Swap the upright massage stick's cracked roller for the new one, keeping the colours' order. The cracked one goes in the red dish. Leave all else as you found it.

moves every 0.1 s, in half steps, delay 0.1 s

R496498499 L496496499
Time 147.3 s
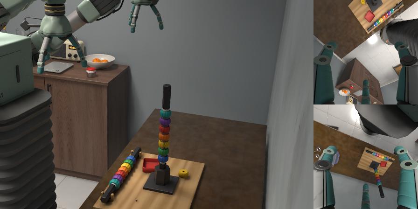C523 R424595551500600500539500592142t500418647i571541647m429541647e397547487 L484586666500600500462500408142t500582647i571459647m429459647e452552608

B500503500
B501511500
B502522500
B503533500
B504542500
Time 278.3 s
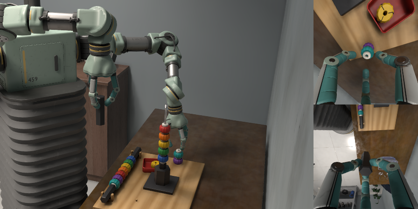C523 R460617530500600500567500426021t500481646i517509646m484509647e389561531 L530708639515599497403516516054t500535647i530483647m470483646e511611699

Rm509494496 L498560500
L498560500
L496556501
L496546501
L496528501
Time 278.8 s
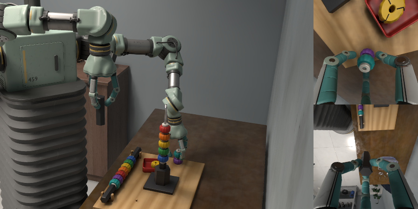C523 R460617530500600500567500426021t500481646i517509646m484509647e389561531 L530720638515599497402515515054t500535647i530483647m470483646e514615692

hold
hold
Lt500495500i495503500m503502501
Lt500494500m504502501
Li495503499m504502500
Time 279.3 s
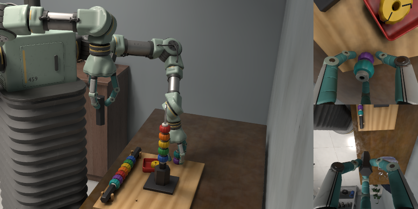C523 R460617530500600500567500426021t500481646i517509646m484509647e389561531 L530724638515599497402515515052t500534647i529483647m470483646e514616690

Lt500494500i495503500m505503500
Lt500494500i495503500m505503500
Lt500494500m505503500
Lt500498499i498501499m502501499
Lt500496498i495503497m505503497
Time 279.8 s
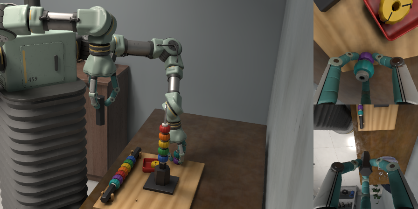C523 R460617530500600500567500426021t500481646i517509646m484509647e389561531 L530724638515599497402515515038t500526647i523487647m475486648e514616690

L498498500
Li495503498
Lm505502499
hold
hold
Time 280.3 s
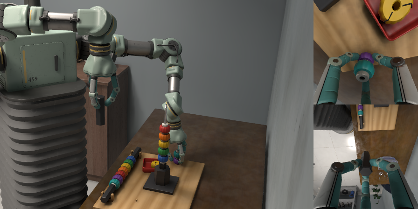C523 R460617530500600500567500426021t500481646i517509646m484509647e389561531 L530724638515599497402515515038t500526647i523487646m476486646e514616690

L498488500
L498480500
L498466500
L496452501
L496426501500498500500
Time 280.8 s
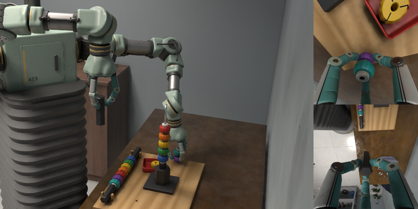C523 R460617530500600500567500426021t500481646i517509646m484509647e389561531 L530721639515599497402515515038t500526647i523487646m476486647e514615691

L496398501500496500500
L496376501500492500500
L496364501500490500500
L496360499500488500500
L491360497500488500500
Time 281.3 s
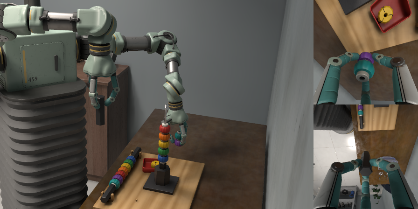C523 R460617530500600500567500426021t500481646i517509646m484509647e389561531 L530699639516599498402516511038t500526647i523487646m476486647e509611702

L480362489500486500500
L466366482502486500500
L448374471502484500500
L432384461502484500500
L420396451500484500500
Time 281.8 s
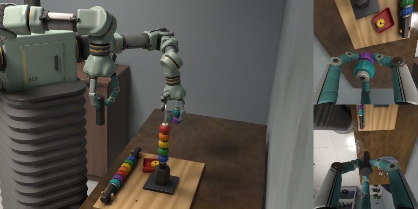C523 R460617530500600500567500426021t500481646i517509646m484509647e389561531 L524671635516599499401516501038t500526647i523487646m476486647e507608706

L416404442500484500500
Re509504503 L424406428500484502500e544456407
L437406418500484502500e543442389
L461406407502486500500e539436379
L482408402502486500500e531438377
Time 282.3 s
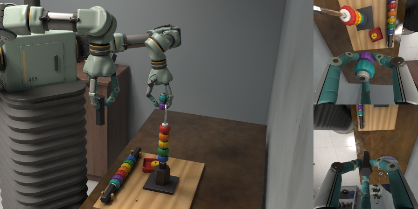C523 R460617530500600500567500426021t500481646i517509646m484509647e389561531 L509651621515599501402515489038t500526647i523487646m476486647e514601691

L502412396500488500500i495502499m504504498e521442380
L512416396500490500500e513444390
L516430410500492500500e505452406
L513446427500494500500e501462425
L508476452
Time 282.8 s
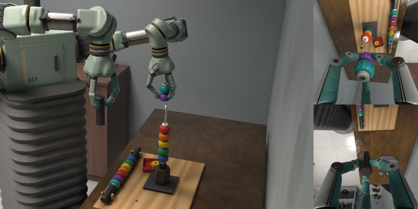C523 R460617530500600500567500426021t500481646i517509646m484509647e389561531 L511634600515599503403515482038t500526647i523486647m475487647e519589667

Rt500510496m510493495 L503500471
L500508488m505502499
hold
hold
hold
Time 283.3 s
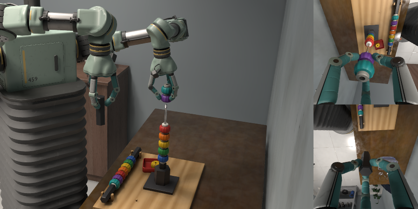C523 R460617530500600500567500426021t500481646i517509646m484509647e389561531 L512634595515599503403515481038t500526647i523486647m475486647e519587661

hold
hold
hold
L496498503
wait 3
L496504499
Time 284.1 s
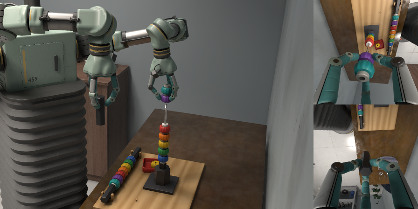C523 R460617530500600500567500426021t500481646i517509646m484509647e389561531 L512634595515599503403515481038t500526647i523486647m475486647e519587661

L496512499
L498518498
L498520498
L496526501
L496532501
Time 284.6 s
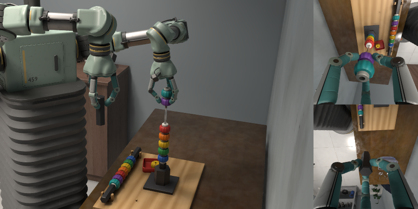C523 R460617530500600500567500426021t500481646i517509646m484509647e389561531 L512638594515599503403515481038t500526647i523486647m475486647e519588660

L496536501
L496540501
L496542501t500497499i496503498m506502498
L496542501
L496540501
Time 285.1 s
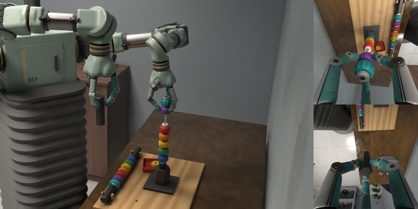C523 R460617530500600500567500426021t500481646i517509646m484509647e389561531 L512646594515599503403516481038t500526647i523487647m476486647e520593661

L496540501
L496532501
L496524501
L496518501
L496514501
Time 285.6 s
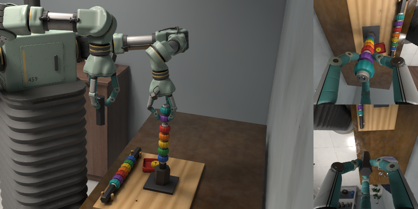C523 R460617530500600500567500426021t500481646i517509646m484509647e389561531 L512654594515599503403515481038t500526647i523487647m476486647e520597661

L498512500
L498512500t500498499i497502499m503502499
Lt500499500i499501500m501501500
L496502501t500501500i501500500m499500500
Lt500502500i502499500m498499500
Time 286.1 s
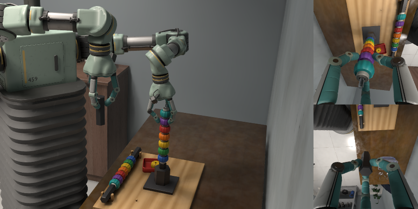C523 R460617530500600500567500426021t500481646i517509646m484509647e389561531 L512657594515599503403516481038t500526647i524487647m476486647e521599661

Lt500504500i503498500m497498500
Lt500505500i504497500m496498500
Lt500509500i507496500m494496500
Lt500507500i506496500m495497500
hold
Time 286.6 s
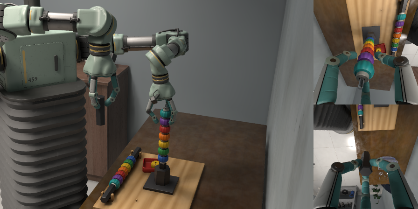C523 R460617530500600500567500426021t500481646i517509646m484509647e389561531 L512657594515599503403515481052t500534647i529483647m470483647e521599661

hold
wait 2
R501496492500504500500 L496480501
R505496481500510500500 L496460503
R509498472500518500500 L496430503500498500500
R510502468500522498500 L498408502
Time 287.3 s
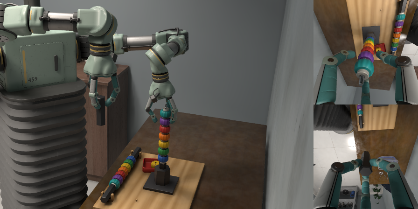C523 R461617529500600500566500425021t500481646i517509646m484509647e390561531 L512655594515599503403515481058t500537647i532481647m468481647e521598661

R508510476500520498500 L498394500
R503514485500516498500 L496394501
R499512494 L496412501
L496434501
L496456501
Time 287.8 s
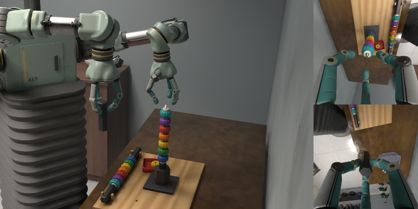C523 R463619524500600500555500417021t500481646i517509646m484509647e392564531 L512636595515599503403515480058t500537647i532481647m468481647e519587661

L496470501
hold
hold
hold
hold
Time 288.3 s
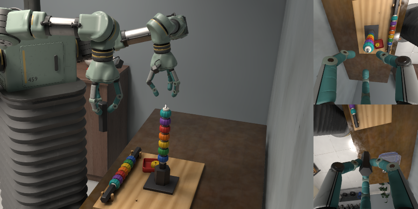C523 R463620524500600500555500417021t500481646i517509646m484509647e392564531 L512630595515599503403515480058t500537647i532481647m468481647e518584660

B500500503
B500500512
B500500525
B500500539
L499496504 B500500550
B500500560
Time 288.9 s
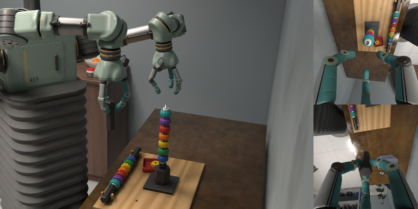C523 R470620529500600500561500420021t500481646i517509646m484509647e399564532 L514630603515599504405515473058t500537647i532481647m468481647e516584670

B500500568
B500500573
B500500576
B500500577
B500500575
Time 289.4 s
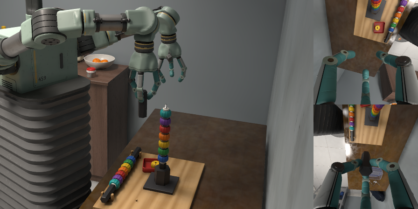C523 R494619556500600500579500438021t500481646i517509646m484509647e424564540 L517630639513599508415515450058t500537647i532481647m468481647e502584703

B500500569
B500500562
B500500554
B500500543
B500500530
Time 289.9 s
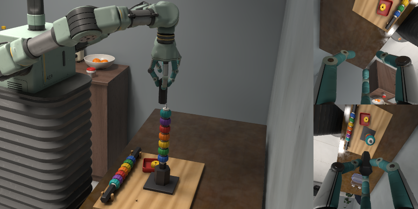C523 R509619587500600500591500460021t500481646i517509646m484509647e445564554 L512630672511599511429515431058t500537647i532481647m468481647e482584731

B500500517
hold
hold
hold
hold
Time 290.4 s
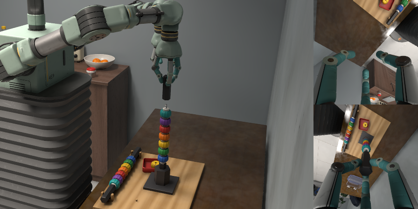C523 R512619594500600500594500465021t500481646i517509646m484509647e450564558 L509630680510599511434515427058t500537647i532481647m468481647e476584737

hold
R496508503
R496518503
R498522500
R498520500
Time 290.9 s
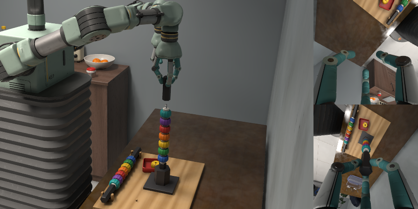C523 R512621594500600500594500465021t500481646i517509646m484509647e450564558 L509630680510599511434515427058t500537647i532481647m468481647e476584737

hold
hold
hold
R494498499
hold
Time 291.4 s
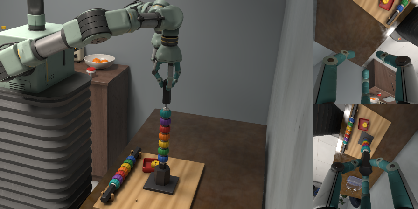C523 R512624595500600500594500465021t500481646i517509646m484509647e451566557 L509630680510599511434515427058t500537647i532481647m468481647e476584737

hold
hold
R497500496
R497502496
R497506496
R495508497
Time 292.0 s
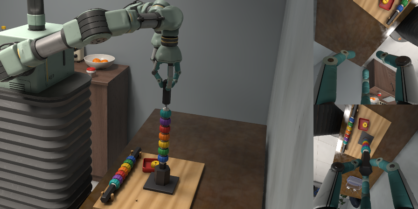C523 R512624595500600500594500465021t500481646i517509646m484509647e451566557 L509630680510599511434515427058t500537647i532481647m468481647e476584737

R496508499
R496508499
R496508499
R496510499
R496508499
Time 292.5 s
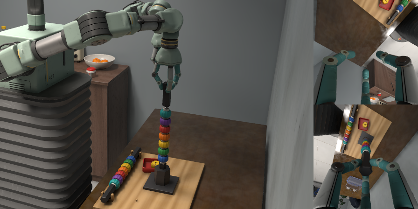C523 R512626594500600500594500465021t500481646i517509646m484509647e451567556 L509630680510599511434515427058t500537647i532481647m468481647e476584737

hold
Rt499509496m510494495
hold
hold
R496500499500524500500t499510495i489492494m512493494
R496500499500554500500t499511495i487491493m513492493
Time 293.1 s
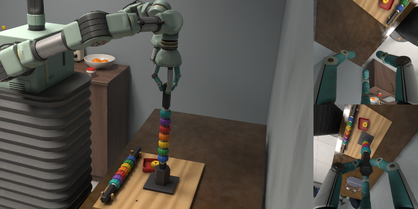C523 R512627594500600500594500465021t500482646i517510646m484509647e452568556 L509630680510599511434515427058t500537647i532481647m468481647e476584737

R498500498500594500500t499513494i485490492m515491492
R497498496502624500500t499513494i484491491m515490492
R497500496502642500500t499513494
R495500497502650500500
R495500497500652500500
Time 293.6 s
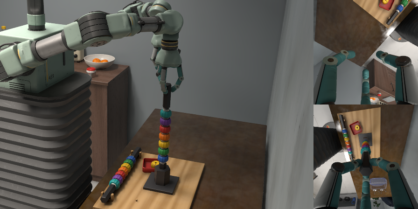C523 R512627594500600500553500415020t500482646i517508646m485509646e452568556 L509630680510599511434515427058t500537647i532481647m468481647e476584737

R495500497500654500500
R497500496500654500500
R497500496500654500500
R495500497500654500500i483493491m514489492
R495500497500652500500
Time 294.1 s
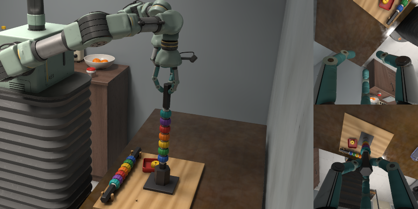C523 R512627594500600500448500415020t500482646i517508646m485509646e452568556 L509630680510599511434515427058t500537647i532481647m468481647e476584737

R495500497500652500500
R495500497500654500500
R495500497500654500500
R495500497500654500500
R493500497500654500500
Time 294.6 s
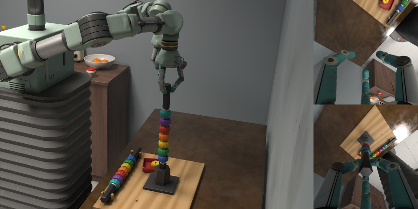C523 R512628594500600500400500509020t500482646i517509646m485509647e452569556 L509630680510599511434515427058t500537647i532481647m468481647e476584737

R493500497500654500500
R493498497500654500500
R495498497500654500500
R496500499500654500500
R496500499502652500500
